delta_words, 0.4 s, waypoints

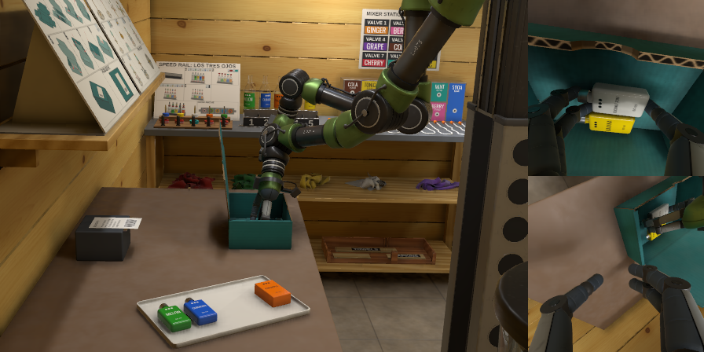R 25 476 1906, -37 84 -40, -17 -48 -86, 35, tips 0 -27 146, 12 25 147, -12 25 147. L 4 601 1674, -23 97 -2, 10 1 -100, 76, tips 0 46 145, 12 -55 146, -12 -39 146. Base. Camera 1422, 1 27 96, 100 -3 0

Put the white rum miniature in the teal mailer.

R right 0 tipaway 0t500500500i500499500m500501500 L down 1 tipaway 0 close 6t500499500i500502500 B500500500
